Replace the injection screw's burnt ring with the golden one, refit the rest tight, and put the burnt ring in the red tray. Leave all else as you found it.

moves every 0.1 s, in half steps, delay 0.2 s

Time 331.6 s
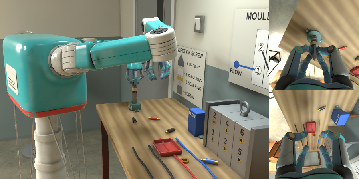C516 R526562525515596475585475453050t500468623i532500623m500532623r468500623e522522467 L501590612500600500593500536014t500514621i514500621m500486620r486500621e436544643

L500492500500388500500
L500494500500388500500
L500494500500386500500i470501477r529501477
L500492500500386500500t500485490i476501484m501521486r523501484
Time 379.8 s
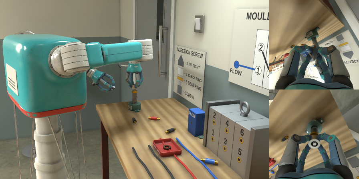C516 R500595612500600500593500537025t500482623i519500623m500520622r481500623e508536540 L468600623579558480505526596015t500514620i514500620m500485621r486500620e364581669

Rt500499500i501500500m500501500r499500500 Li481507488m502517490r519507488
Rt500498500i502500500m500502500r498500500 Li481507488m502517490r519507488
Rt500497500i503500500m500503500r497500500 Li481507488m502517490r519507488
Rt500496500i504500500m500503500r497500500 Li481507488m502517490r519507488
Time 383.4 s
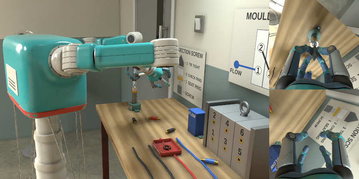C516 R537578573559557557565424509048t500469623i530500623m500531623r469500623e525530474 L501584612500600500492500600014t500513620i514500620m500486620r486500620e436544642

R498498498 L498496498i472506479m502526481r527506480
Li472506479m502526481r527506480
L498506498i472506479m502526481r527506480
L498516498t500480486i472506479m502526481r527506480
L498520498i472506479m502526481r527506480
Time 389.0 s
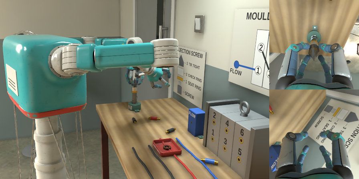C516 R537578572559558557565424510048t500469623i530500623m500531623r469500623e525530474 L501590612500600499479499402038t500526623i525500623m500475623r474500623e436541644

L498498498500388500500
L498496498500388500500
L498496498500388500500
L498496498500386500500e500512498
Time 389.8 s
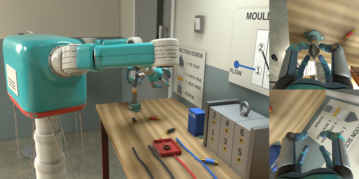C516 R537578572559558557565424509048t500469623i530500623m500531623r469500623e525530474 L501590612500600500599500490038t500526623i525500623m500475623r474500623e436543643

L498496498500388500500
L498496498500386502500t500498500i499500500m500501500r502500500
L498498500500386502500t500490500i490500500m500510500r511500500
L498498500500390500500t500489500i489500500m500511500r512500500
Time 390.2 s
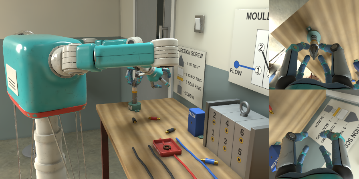C516 R537578572559558557565424509048t500469623i530500623m500531623r469500623e525530474 L501590612500600500575500566038t500526623i525500623m500475623r474500623e436544643

L498496500500426500500t500489500i489500500m500511500r512500500
L498496498500470500500t500495498i493500497m500508497r508500496
Lt500487492i480500488m500520488r521500487
Lt500478485i469500477m500531477r532500475
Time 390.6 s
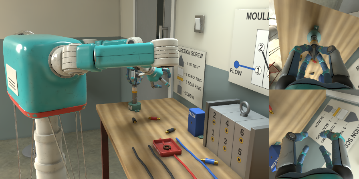C516 R537578573559558557565424510048t500469623i530500623m500531623r469500623e525530474 L501590612500600500520500598018t500515623i516500623m500484624r484500624e436545643

L498496498500502500500t500478485i469500477m500531477r532500476
L498494498500538500500t500484490i476500484m500524484r525500483e500506498
L500494498500582498500
L498494498500606498500
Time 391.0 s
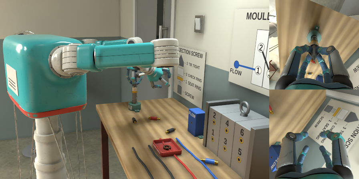C516 R537578573559558557565424510048t500469623i530500623m500531623r469500623e525530474 L501590612499600500523500597015t500514622i514500622m500486622r486500622e436545643

L498494498502612498500t500483489i475500483m500525483r527500482
L498494498502612500500t500484490i477500484m500524484r525500483
L498494498500612500500
L498494498500614500500
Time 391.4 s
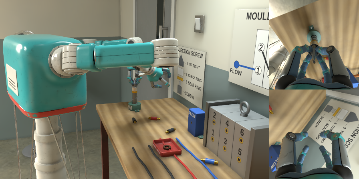C516 R537578573559558557565424510048t500469623i530500623m500531623r469500623e525530474 L501590612500600500584500554015t500514622i514500622m500486622r486500622e436544643

L498494498500614498500
L498494498500612498500
L498494498500612500500
L498494498502614500500
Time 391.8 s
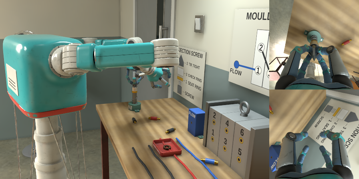C516 R537578573559558557565424510048t500469623i530500623m500531623r469500623e525530474 L501590612500600500597500474015t500514622i514500622m500486622r486500622e436542644

L498494498502614498500
L498494498500612498500
L498494498500612500500e500500500
L498494498500612500500
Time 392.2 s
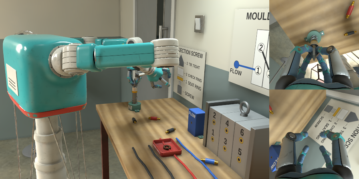C516 R537578573559558557565424510048t500469623i530500623m500531623r469500623e525530474 L501590612500600500546500411015t500514622i514500622m500486622r486500622e436541644

L498494498500614500500
L498494498500614498500
L498494498500612498500
L498494498500612500500
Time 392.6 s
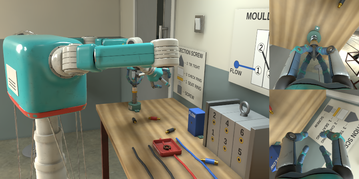C516 R537578573559558557565424510048t500469623i530500623m500531623r469500623e525530474 L501590612500600500465500406015t500514622i514500622m500486622r486500622e436540644

L498494498502614500500t500486492i479500487m500521487r522500487
L498494498502614498500t500494497i491500496m500509496r510500496
L498494498500610500500t500501500i501500500m500499500r499500500
L498496498500586500500t500502500i502500500m500498500r498500500
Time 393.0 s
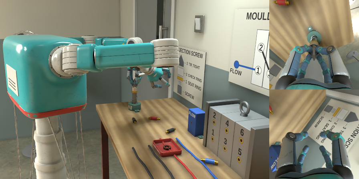C516 R537578573559558557565424509048t500469623i530500623m500531623r469500623e525530474 L501590612500600500407500463015t500514622i514500622m500486622r486500622e436539644

L500496498500556500500t500503500i503500500m500497500r497500500
L498496500500528500500t500503500i504500500m500497500r497500500
Lt500508500i508500500m500492500r492500499
Lt500508500m500491500r490500499
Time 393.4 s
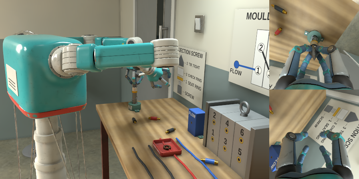C516 R537578572559558557565424509048t500469623i530500623m500531623r469500623e525530474 L501590612500600500402500517022t500517622i517500622m500483622r482500623e436539644

Lt500505501i506500501r493500501
Lt500502501m500497501r497500501
L500498498500488500500
L500498498500474500500
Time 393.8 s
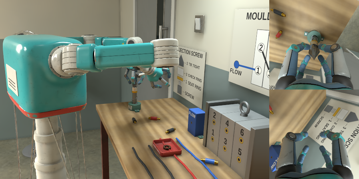C516 R537578572559558557565424509048t500469623i530500623m500531623r469500623e525530474 L501590612500600500402500519037t500525623i524500623m500474623r474500623e436539644

L498498500500442500500e500510500
L498496500500410500500
L498498498500392500500
L498496498500388500500
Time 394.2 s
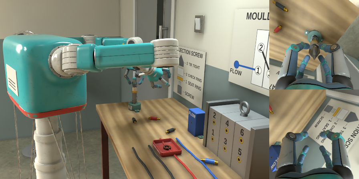C516 R537578572559558557565424509048t500469623i530500623m500531623r469500623e525530474 L501590612500600500401500488038t500525623i525500623m500474623r474500623e436540644

L498496498500388500500
L498496500500388500500
L498498500500386500500
L498498500500386500500
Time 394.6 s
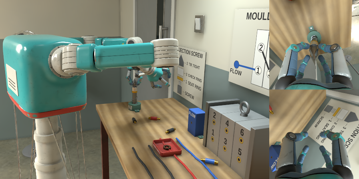C516 R537578572559558557565424509048t500469623i530500623m500531623r469500623e525530474 L501590612500600500442500419038t500525623i525500623m500474623r474500623e436540644

L498496498498388500500
L500496498498388500500e502508498
L500498500500388500500
L498498500500388500500
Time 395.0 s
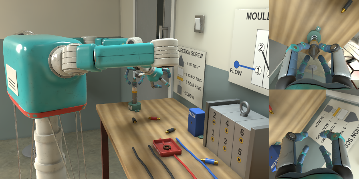C516 R537578572559558557565424510048t500469623i530500623m500531623r469500623e525530474 L501590612500600499521499402038t500525623i525500623m500474623r474500623e436541644

L498496498500386500500
L498498498500386500500
L498498498500388500500e500512498
L498498498500388500500
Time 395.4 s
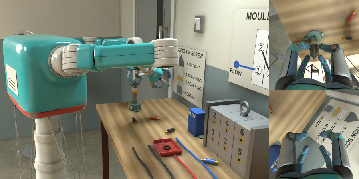C516 R537578573559558557565424510048t500469623i530500623m500531623r469500623e525530474 L501590612500600500587500450038t500525623i525500623m500474623r474500623e436542644

L498498498498388500500
L500496498498388500500
L498496500500386502500
L498498500500386502500t500497500i497500500m500503500r503500500
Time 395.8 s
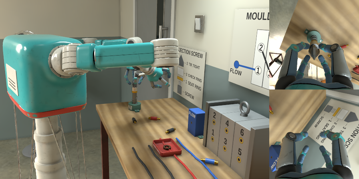C516 R537578572559558557565424509048t500469623i530500623m500531623r469500623e525530474 L501590612501600500595500530038t500525623i525500623m500474623r474500623e436544643

L498498498500388500500t500489500i489500500m500511500r511500500
L498496498500392500500t500488500i488500500m500513500r512500500
L498496500500424500500t500493500r510500500
L500498498500468500500t500492495i488500493m500512493r511500493
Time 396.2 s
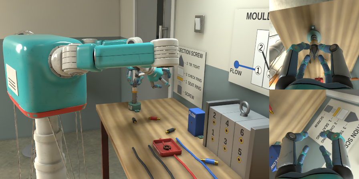C516 R537578572559558557565424510048t500469623i530500623m500531623r469500623e525530474 L501590612500600500542500591028t500520624i521500624m500479624r479500624e436544643

Lt500486489i478500484m500522483r522500484
Lt500484488i477500482m500523482r523500483
Lt500487491i480500487m500519487r518500488
hold
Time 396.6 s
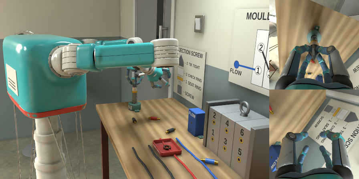C516 R537578573559558557565424510048t500469623i530500623m500531623r469500623e525530474 L501590612500600500519500598015t500514621i514500621m500486621r486500621e436545643

L498492498500518500500
L498492498500560500500e498504500
L498492498500596498500
L498492498500610498500
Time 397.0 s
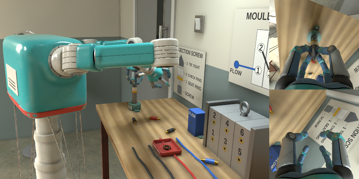C516 R537578573559558557565424510048t500469623i530500623m500531623r469500623e525530474 L501590612500600500529500596015t500514621i514500621m500486621r486500621e436545643

R498496498 L498492498500612500500
L498492498502614500500
L498494498502614498500
L498494498500612498500
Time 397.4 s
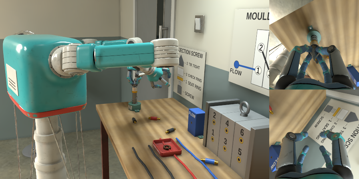C516 R537578573559558557565424510048t500469623i530500623m500531623r469500623e525530474 L501590612499600500589500545015t500514621i514500621m500486621r486500621e436544643

L498492498500612500500
L500492498500614500500
L498494498500614500500
L498494498500612498500t500486492i479501486m500520487r520501487
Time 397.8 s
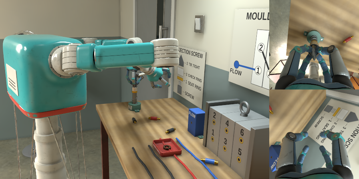C516 R537578573559558557565424510048t500469623i530500623m500531623r469500623e525530474 L501590612500600500593500464015t500514621i514500621m500486621r486500621e436542643

L498494498500612498500t500488493i480501487m500519488r518501488
L498494498500614498500i481501487r518501488
L498494498502614500500i481501488r518501489
L498494498502612500500i481501488r518501489e502498498
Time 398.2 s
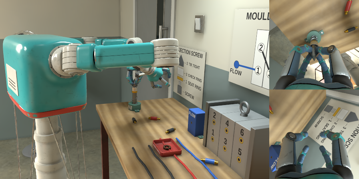C516 R537578573559558557565424510048t500469623i530500623m500531623r469500623e525530474 L501591612500600500536500407015t500514621i514500621m500486621r486500621e436541644

L498494498500612500500i480501488r518501489
L498494498500612500500i480501488r518501489
L498494498500614498500i480501488r518501489
L498494498500614498500i480502488r518502489
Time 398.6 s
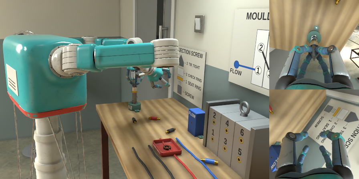C516 R537578573559558557565424510048t500469623i530500623m500531623r469500623e525530474 L501591612500600500455500411015t500514621i514500621m500486621r486500620e436540644

L498494498500612500500t500492496i488501493m500512494r512501494
L498494498502612500500t500499499i498500499m500502499r502500499
L498494498500600500500t500501500i501500500m500499500r499500500
L498494498500572500500t500502500i502500500m500498500r498500500
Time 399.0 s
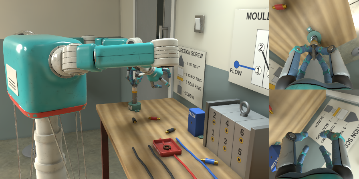C516 R537578573559558557565424510048t500469623i530500623m500531623r469500623e525530474 L501591612500600500404500473016t500515621i515500621m500486621r485500621e436539644

L498496498500542500500t500503500i503500500m500497500r497500500
Lt500505500i506500500m500494500r495500500
Lt500507501i508500501m500492501r493500501
Lm500491501r493500501
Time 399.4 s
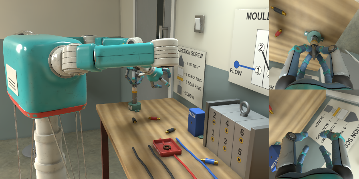C516 R537578572559558557565424509048t500469623i530500623m500531623r469500623e525530474 L501590612500600500402500519022t500518621i517500621m500482622r482500621e436539644

Lt500504501i504500501m500495501r495500501
Lt500502501m500498501r497500501
Li502500501
L498498500t500501501
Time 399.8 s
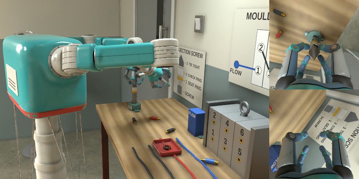C516 R537578572559558557565424509048t500469623i530500623m500531623r469500623e525530474 L501590612500600500402500519037t500525622i524500622m500474623r475500622e436539644

hold
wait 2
L498496500500486500500
L498496500500468500500
L500496500500436500500e498510500
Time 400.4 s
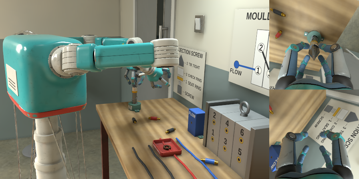C516 R537578572559558557565424509048t500469623i530500623m500531623r469500623e525530474 L501590612499600500401500515038t500526623i526500623m500474623r474500623e436539644

L500498498500406500500
L498498498500390500500
L498496498500388500500
L498496500500388500500
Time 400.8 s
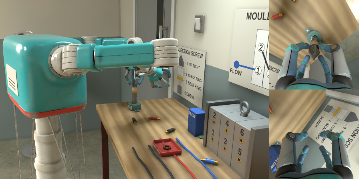C516 R537578572559558557565424509048t500469623i530500623m500531623r469500623e525530474 L501590612500600500411500455038t500526623i526500623m500474623r474500623e436540644

L498498500500388500500
L498498498500386500500
L500496498500386500500
L500496498500388500500
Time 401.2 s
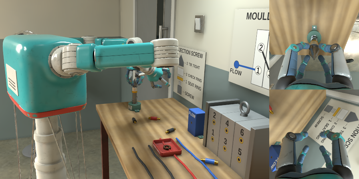C516 R537578572559558557565424509048t500469623i530500623m500531623r469500623e525530474 L501590613500600500474500403038t500526623i526500623m500474623r474500623e436540644

L498496500500388500500
L498498498498388500500e500510500
L498498498498388500500
L498498498500388500500
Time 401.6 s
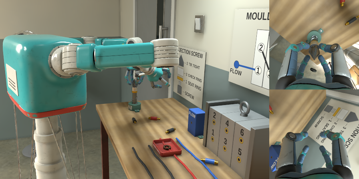C516 R537578572559558557565424510048t500469623i530500623m500531623r469500623e525530474 L501590612500600500554500416038t500526623i526500623m500474623r474500623e436541644

L498496500500386500500
L498496498500386500500
L498498500500388500500e500512498
L500498498500388500500
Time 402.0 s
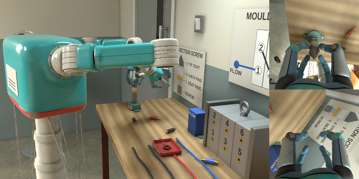C516 R537578572559558557565424510048t500469623i530500623m500531623r469500623e525530474 L501590613500600500599500484038t500526623i526500623m500474623r474500623e436542644

L500498498498388502500
L498496498498388500500
L498496500500388500500t500496500i496500500m500504500r503500500
L498496500500386500500t500488500i488500500m500512500r511500500
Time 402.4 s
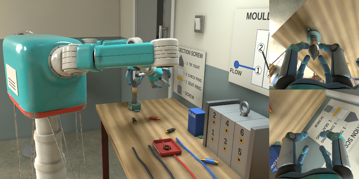C516 R537578572559558557565424509048t500469623i530500623m500531623r469500623e525530474 L501590612500600500579500561038t500526623i526500623m500474623r474500623e436544643

L498498498500394502500t500488500i488500500m500512500r511500500
L498498498500434502500t500494500i489500500m500507500r511500500
L500498498500476500500t500492494i487500492m500514491r512500493
Lt500484488i477500482m500525482r523500483
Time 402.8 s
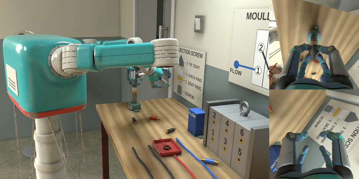C516 R537578572559558557565424509048t500469623i530500623m500531623r469500623e525530474 L501590612499600500521500598020t500516624i516500624m500483624r483500624e436545643

L498496500t500484489i477500483
L498492500500508500500t500486491i480500486m500520487r519500487
L498492500500546498500t500487492i480500487m500519488
L498492500500588498500
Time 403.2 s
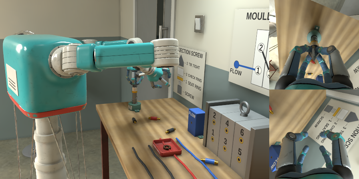C516 R537578572559558557565424510048t500469623i530500623m500531623r469500623e525530474 L501591612499600500521500598015t500514621i514500621m500486621r486500621e436545643

L498492500502608500500
L498492500502612500500t500485491i478500486m500521487r521501487e500496500
L498492500500614498500t500483489i475501482m500524483r524501483e500498502
L498492500500614498500t500481487i472501479m500527480r527501480e500496502
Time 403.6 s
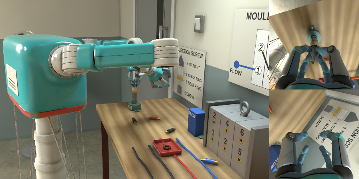C516 R537578572559558557565424509048t500469623i530500623m500531623r469500623e525530474 L501591612500600500580500559015t500514621i514500621m500486621r486500621e436544643

L498492500502612498500t500483489i476501483m500524484r524501484
L498492500502612500500t500481487i473501480m500527481r526501480
L498492500500614500500t500480486i472501478m500528479r528501478
L498494500500614500500i472501478r528501478
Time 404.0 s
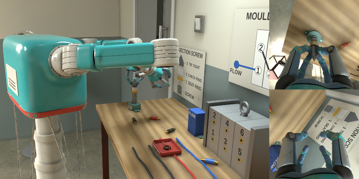C516 R537578572559558557565424509048t500469623i530500623m500531623r469500623e525530474 L501591612500600500598500480015t500514621i514500621m500486621r486500621e436543643

L498492500500612498500i472501478r528501479
L498492500500612498500i472501478m500528480r528501479
L498492500500612498500
L498492500502614500500
